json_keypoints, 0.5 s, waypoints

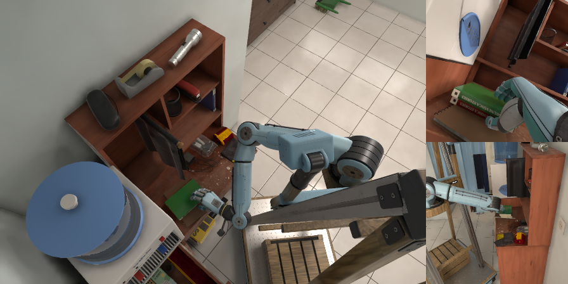R 225 534 60, 29 66 -70, 56 47 68, 47, tips 15 15 124, 21 77 125, 4 77 126, -12 78 122, -27 80 109. Camera -136 462 1357, 46 -2 -89, -8 -100 -2
{"arm": {"points": [190.5, 454.9, 144.2, 206.0, 517.7, 37.6, 243.9, 549.6, 83.3], "thumb": [15.2, 15.0, 124.4], "index": [20.9, 77.2, 125.3], "middle": [4.0, 77.5, 125.6], "ring": [-12.2, 77.9, 121.7], "little": [-27.4, 79.6, 108.9]}}

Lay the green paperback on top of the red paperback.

{"arm": {"points": [170.8, 438.3, 152.5, 183.8, 500.6, 45.5, 220.7, 533.5, 89.6], "thumb": [15.1, 15.7, 124.3], "index": [21.1, 77.4, 125.3], "middle": [4.0, 76.7, 125.6], "ring": [-12.2, 77.8, 121.4], "little": [-27.6, 79.5, 108.9]}}
